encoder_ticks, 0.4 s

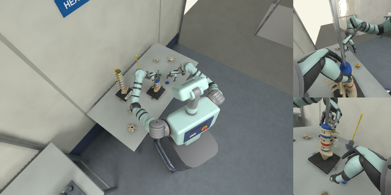R joints 35 43 -10 106 102 -88 36, 505 -167 851, -24 44 -86, 84 54 4, 41, tips 13 3 105, 12 76 105, 6 36 62. L joints 68 23 -27 76 119 -102 29, 521 -23 919, -51 -27 -82, -44 90 -2, 27, tips 14 -12 104, 13 -66 105, 5 -38 53. Torso joints 178. Base. Camera -125 395 2056, 42 -19 -89, -48 -88 -4
2447,2535,1935,3252,3212,1044,2456,41,13,3,105,12,76,105,6,36,62,2824,2306,1742,2918,3406,886,2374,27,14,-12,104,13,-66,105,5,-38,53,178,0,0,2048

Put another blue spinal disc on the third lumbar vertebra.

2280,2521,1964,3441,3119,1105,2580,41,13,3,105,12,76,105,6,36,61,2839,2321,1752,2911,3420,881,2383,33,14,-6,104,14,-72,105,5,-37,54,177,0,0,2048
